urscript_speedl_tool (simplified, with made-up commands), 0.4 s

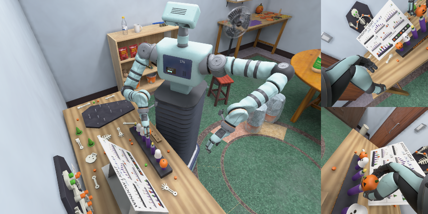R -92 785 703, 0 100 0, 8 0 -100, 40, tips 12 12 105, 20 65 106, 5 65 105. L 240 705 527, 0 100 0, 80 0 60, 45, tips 13 -10 104, 20 -68 106, 5 -68 105. Base. Camera 957, -1 65 76, 100 2 0

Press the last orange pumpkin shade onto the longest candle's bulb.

right: speedl(in_tool([-0.001, 0.001, 0.053, 0.00, 0.00, 0.00]), a=5)
right: rq_move(138)
right: set_thumb([0.000, 0.000, 0.000])
right: set_index([0.000, 0.000, 0.000])
right: set_middle([0.000, 0.000, 0.000])
left: speedl(in_tool([0.000, 0.000, 0.000, 0.00, 0.00, 0.00]), a=5)
left: rq_move(111)
left: set_thumb([0.000, 0.000, 0.000])
left: set_index([0.000, 0.000, 0.000])
left: set_middle([0.000, 0.000, 0.000])
set_base([0.000, 0.000, 0.000])
